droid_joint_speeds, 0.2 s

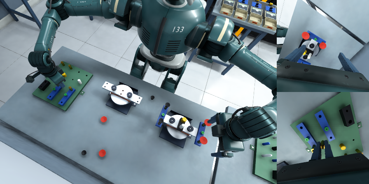R joints 73 70 -78 99 -97 88 43, 440 -395 69, -2 -2 -100, -25 -97 2, 12. L joints 93 70 -76 108 -83 107 -31, 407 345 216, -1 1 -100, 94 33 -1, 110. Torso joints 402. Base. Camera 629 108 757, -44 -15 -89, -43 90 6

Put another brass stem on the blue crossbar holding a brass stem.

[0.15, -0.65, 0.07, -0.74, -0.06, 0.19, -0.12, 1.00, 0.00, 0.00, 0.00, 0.00, 0.00, 0.00, 0.00, 0.00, -0.001, 0.000, 0.000, 0.00]
